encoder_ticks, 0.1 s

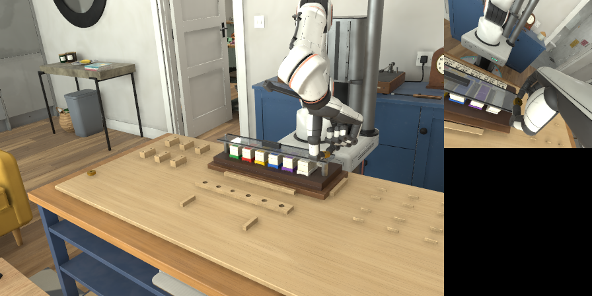R joints -22 31 76 -29 132 165, 498 237 940, 0 -2 -100, -98 19 0, 9, tips 24 45 155, 25 86 156, 9 64 89, -15 61 79, -31 60 72. Torso joints 407. Base. Camera 1372 618 1358, -71 -60 -37, -62 78 -7
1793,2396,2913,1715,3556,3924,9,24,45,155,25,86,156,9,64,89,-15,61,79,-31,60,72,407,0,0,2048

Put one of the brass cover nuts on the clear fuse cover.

1798,2392,2916,1723,3554,3924,10,24,44,154,25,86,156,9,64,89,-15,61,79,-31,60,73,407,0,0,2048
